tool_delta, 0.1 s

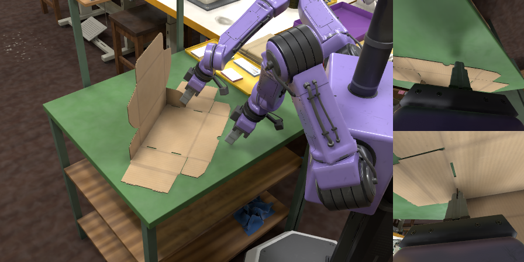R -16 841 1155, -45 88 15, -31 0 -95, 2. L 126 843 956, -41 90 14, -31 0 -95, 0. Base. Camera 884, 2 65 76, 100 -3 0

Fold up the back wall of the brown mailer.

R502499507500502500498 L498500503500500500501 B500500500
